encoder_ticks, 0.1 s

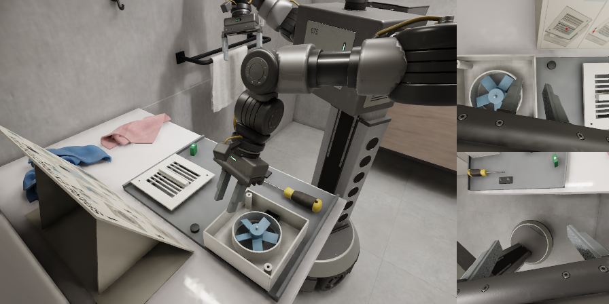R joints 130 46 -88 144 -60 25 -20, 354 -152 273, 14 41 -90, 70 -68 -20, 110. L joints 109 38 -112 103 -72 -11 -11, 607 309 107, 38 11 -92, 27 -96 0, 35. Torso joints 704. Base. Camera 757 675 527, -32 -74 -59, -92 39 0
3522,2573,1044,3684,1369,2336,1823,110,3286,2478,774,3219,1224,1924,1925,35,704,0,0,2048

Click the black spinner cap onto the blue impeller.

3522,2571,1045,3684,1370,2336,1826,110,3247,2404,776,3122,1243,1911,1930,35,704,0,0,2048
